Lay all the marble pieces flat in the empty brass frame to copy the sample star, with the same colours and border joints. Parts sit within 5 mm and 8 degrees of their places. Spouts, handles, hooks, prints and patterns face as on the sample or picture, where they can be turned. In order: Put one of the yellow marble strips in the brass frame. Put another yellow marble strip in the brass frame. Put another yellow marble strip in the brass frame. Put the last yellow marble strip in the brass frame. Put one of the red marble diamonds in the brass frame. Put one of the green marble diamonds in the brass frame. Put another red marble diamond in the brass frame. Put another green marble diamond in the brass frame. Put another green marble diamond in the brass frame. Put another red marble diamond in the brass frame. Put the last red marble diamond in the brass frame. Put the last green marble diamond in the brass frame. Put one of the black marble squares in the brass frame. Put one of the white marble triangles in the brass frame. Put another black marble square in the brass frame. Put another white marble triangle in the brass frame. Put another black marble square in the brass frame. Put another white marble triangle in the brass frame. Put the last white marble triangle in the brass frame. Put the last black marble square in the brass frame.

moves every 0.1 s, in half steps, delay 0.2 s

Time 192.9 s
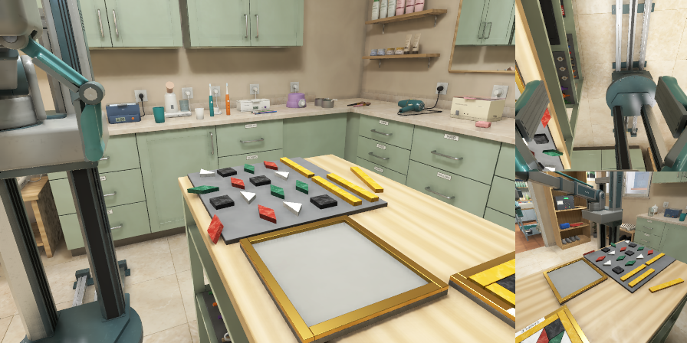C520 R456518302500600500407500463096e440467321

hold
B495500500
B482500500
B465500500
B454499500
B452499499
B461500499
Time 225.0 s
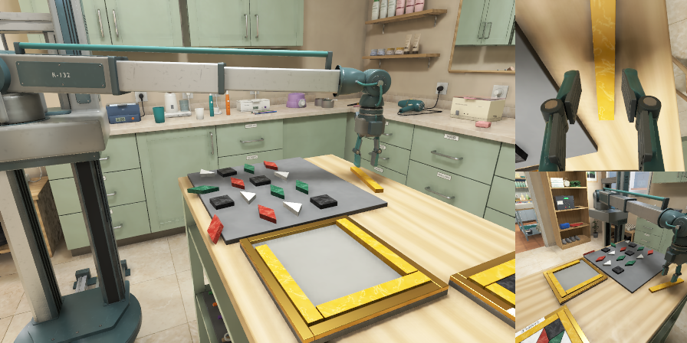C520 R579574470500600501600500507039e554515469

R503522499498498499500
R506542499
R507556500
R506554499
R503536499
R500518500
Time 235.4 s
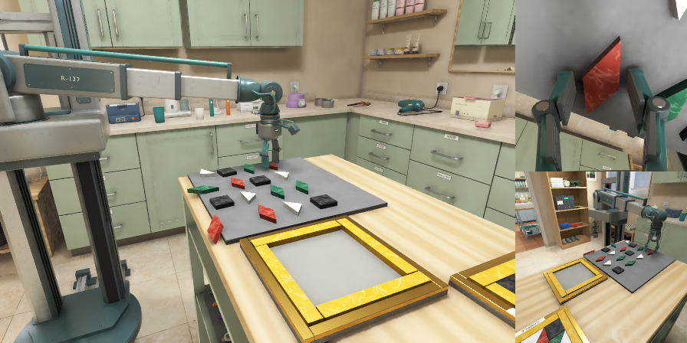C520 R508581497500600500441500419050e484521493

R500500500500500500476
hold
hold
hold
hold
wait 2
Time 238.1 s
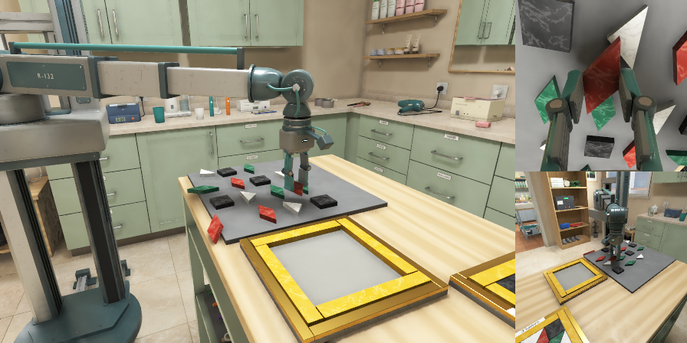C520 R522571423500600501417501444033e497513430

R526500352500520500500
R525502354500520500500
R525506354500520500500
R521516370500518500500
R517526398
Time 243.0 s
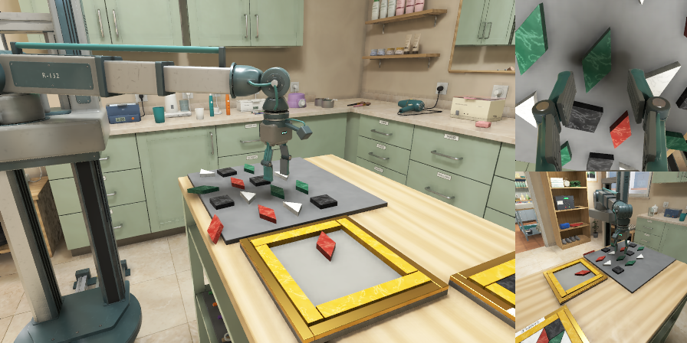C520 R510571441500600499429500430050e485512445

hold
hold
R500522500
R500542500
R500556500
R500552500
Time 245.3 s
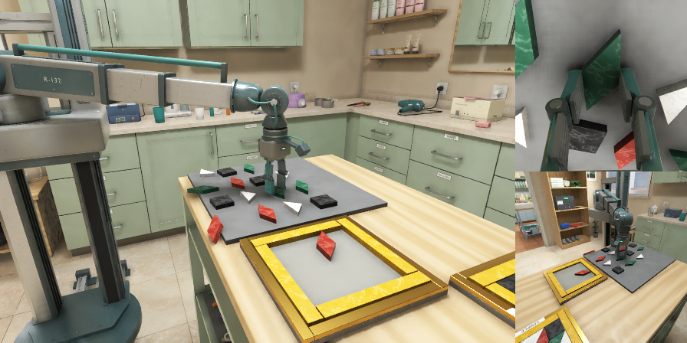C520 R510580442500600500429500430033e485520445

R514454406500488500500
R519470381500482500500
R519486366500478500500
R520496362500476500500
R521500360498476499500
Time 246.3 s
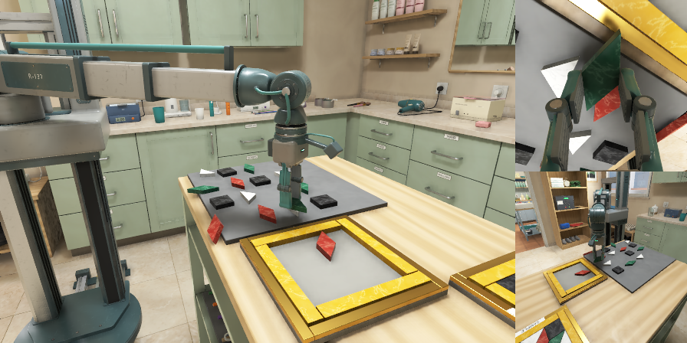C520 R517571397500600500449500414033e493513406

R519516378498480499500
R514526406
R508528441498492499500
hold
R502510489500498500500
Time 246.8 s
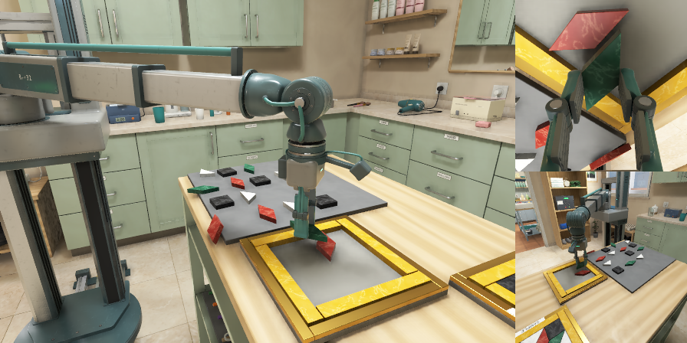C520 R520575375501600500459501409033e497516385

R501502498
hold
hold
R498504499
R498512499499500502500
R498518499
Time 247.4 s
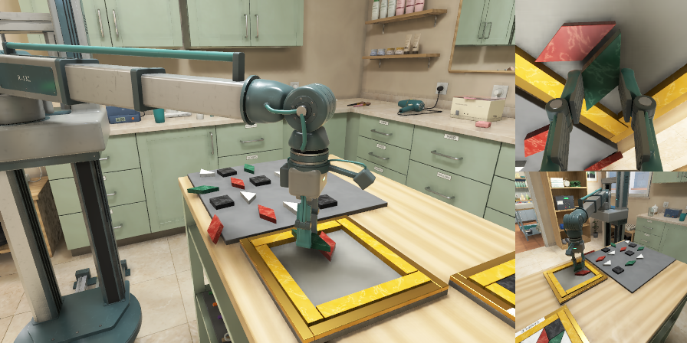C520 R520576374501600500460501408033e497517384

R498520499
R500522500
R502522501
R502518501
hold
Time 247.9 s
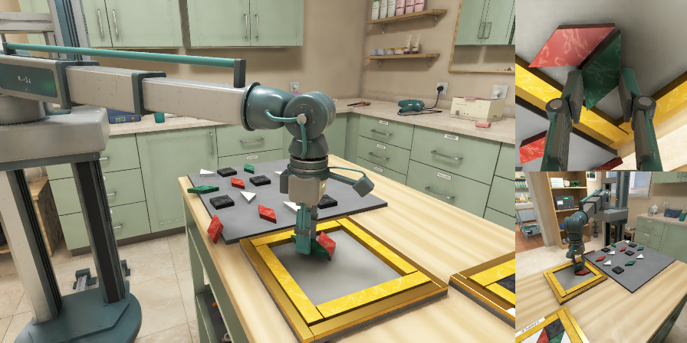C520 R520579373500600500460500408033e498520384

hold
hold
hold
R500500500500500500510
R500500500500500500506
hold
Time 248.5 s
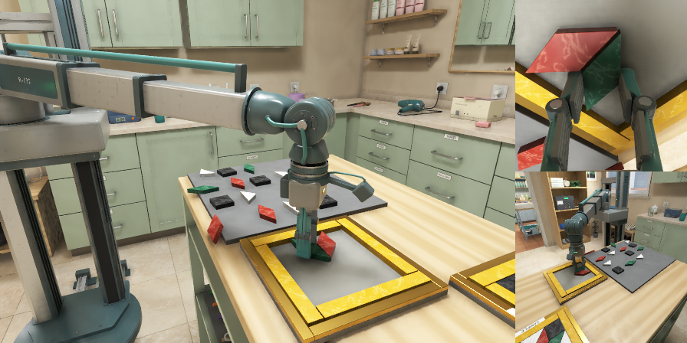C520 R520581373500600500460500408033e498522384

hold
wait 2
R499480502500500500511
R496458509
R484436535500502500500
R470430567500504500500
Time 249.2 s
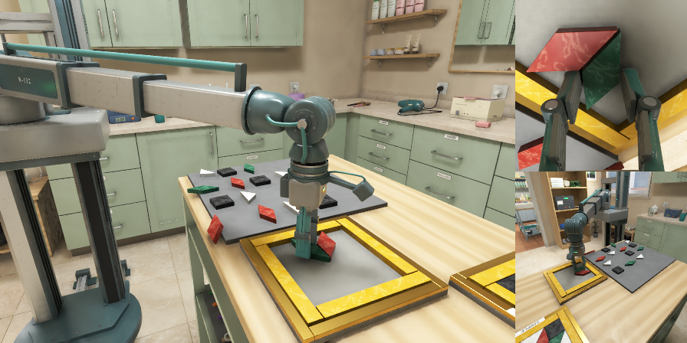C520 R520579374500600500460500408040e498520384

R455440597500508500500
R447458616500510500500
R443476625500510500500
R441488629502510501500
R440496630502510501500
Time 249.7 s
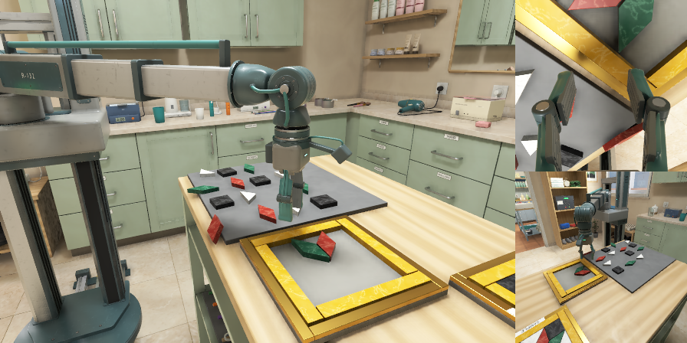C520 R513569389500600500457500410050e491511396

R440498630502510501500
R441500632501510498500
R441500632501510498500
R440500630501510498500
R440498630502510501500
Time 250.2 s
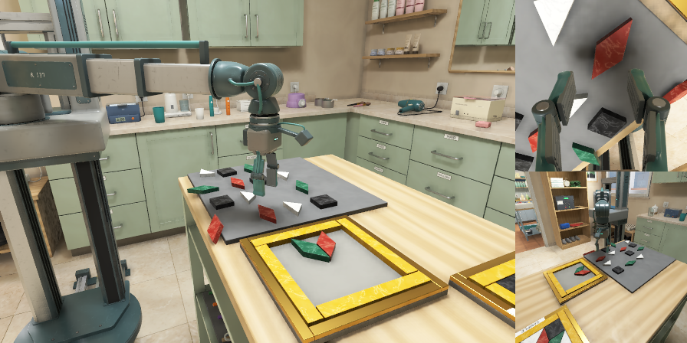C520 R500568418500600500450500414050e476510424

R440498630502510501500
R441500632502510501500
R440504630502510501500
R443508625502508501500
R453516603502506501500
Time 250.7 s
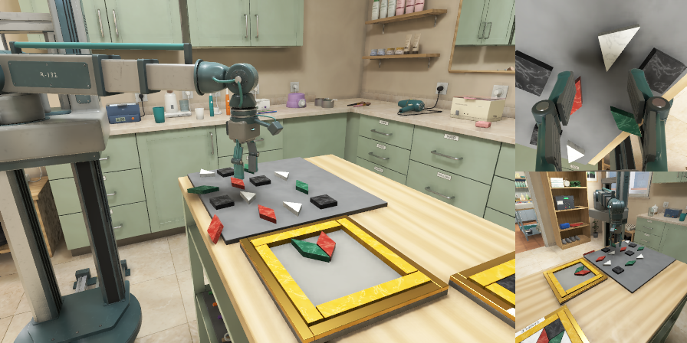C520 R488568444500600500444500417050e463509447

R466522576500504500500
R481520543
hold
hold
R499502502
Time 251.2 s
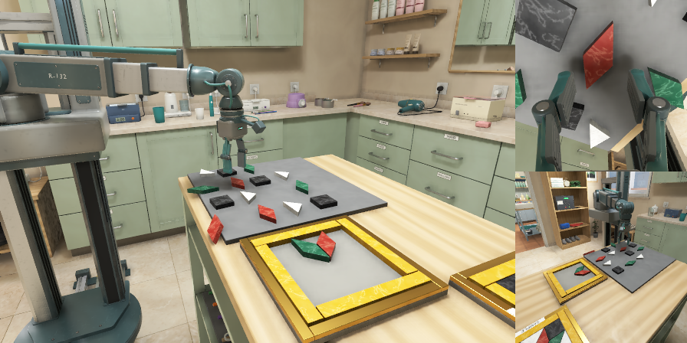C520 R481571459500600500441500419050e456512460

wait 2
R500512500
R499524502
R501540503
R501548503
R502546501
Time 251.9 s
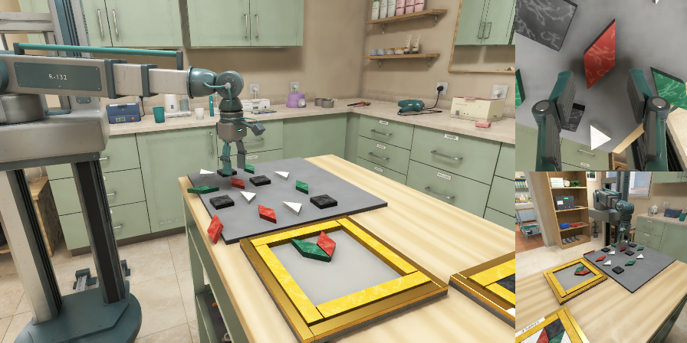C520 R481573459500600500441500419050e456515460

R502536501
R502520501
hold
hold
hold
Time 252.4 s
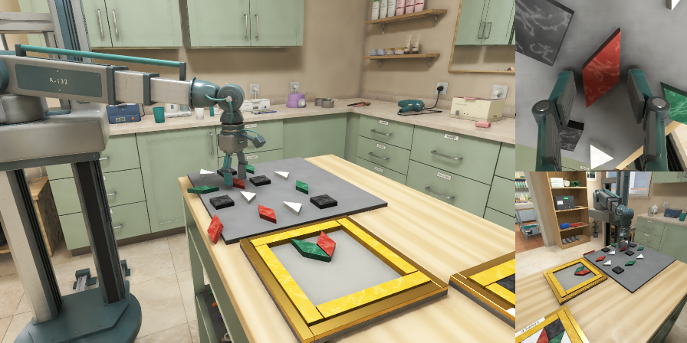C520 R481581459500600500441500419050e457520460

R500500500500500500476
hold
hold
hold
hold
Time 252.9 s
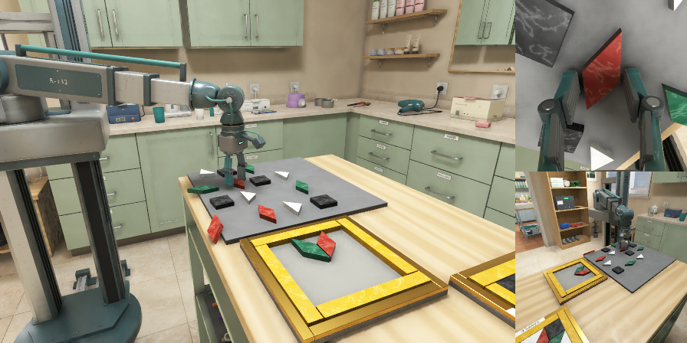C520 R481581459500600500441500419033e457520460

hold
R500498500500500500491
R500480500
R502462494
R512448464501494498500
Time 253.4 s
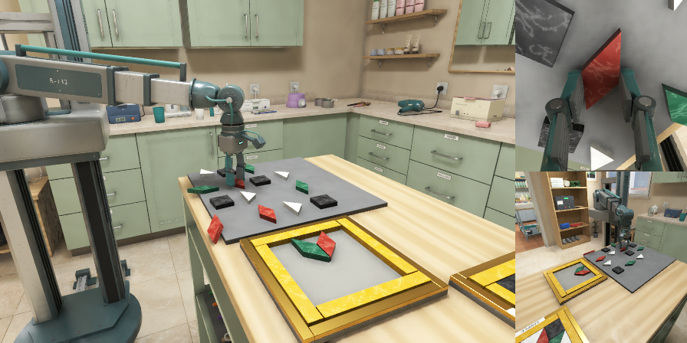C520 R482580459500600500441500419033e457520460

R525450430501486498500
R537464397500474500500
R544480380500466500500
R546492372500462500500
R546498370500460500500
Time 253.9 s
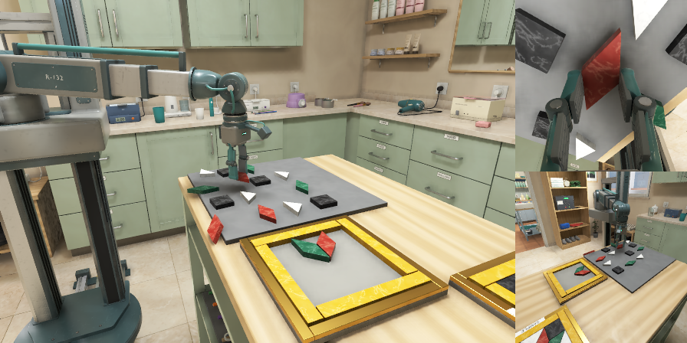C520 R486572446500600501451501413033e461513449

R547502368500458500500
R547502368497458501500
R547502371498458499500
R547500371498458499500
R547500371498458499500
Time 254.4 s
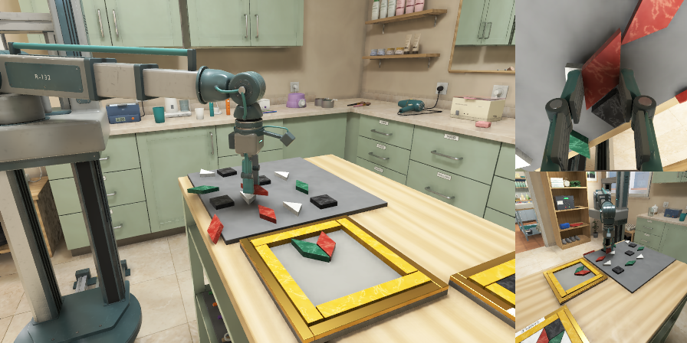C520 R496572420500600501477501403033e472513426

R547500368498458499500
R547500368498458499500
R546500370500458500500
R547500371500458500500
R547502371500458500500
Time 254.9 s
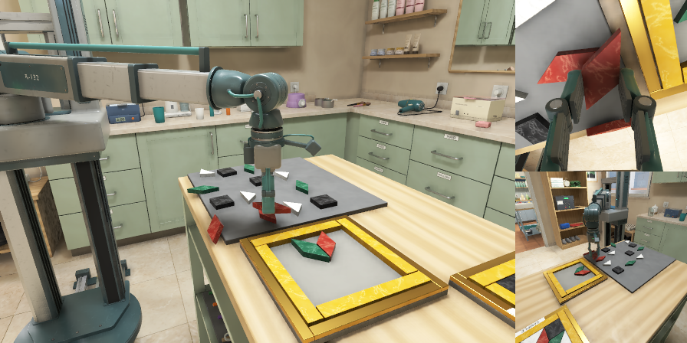C520 R505572394500600501506501400033e482513403

R547506371498460499500
R544512376498462499500
R536520399498470499500
R524526427
R514522461
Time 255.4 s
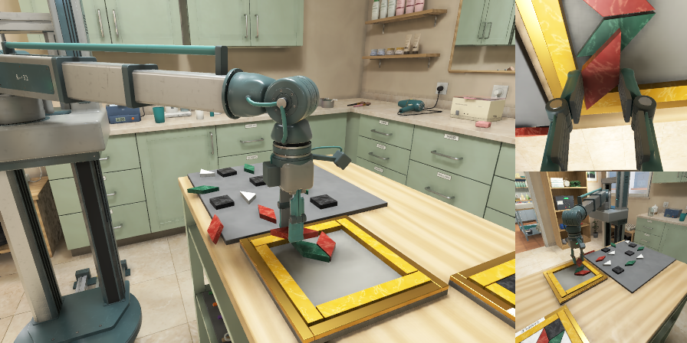C520 R514573371500600501531501405033e491514384

hold
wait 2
R500500500
R500500500500498500500
hold
hold
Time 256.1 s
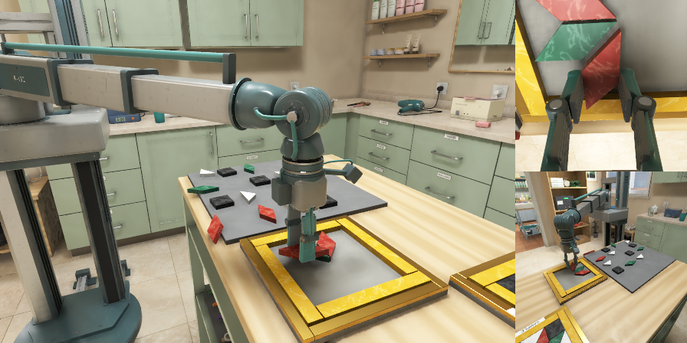C520 R516576364500600501536501407033e494517375

R500500500500500500500
R503502499
R504506498
R506510499499500502500
R503516499
R502520501
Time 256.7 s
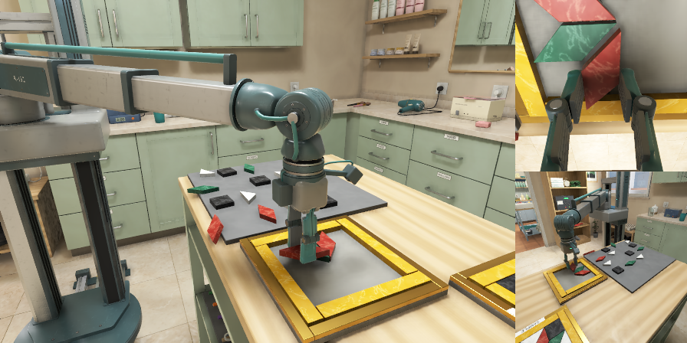C520 R517577364500600501537501407033e495518375

R499524502
R499520502
R499514502
hold
hold
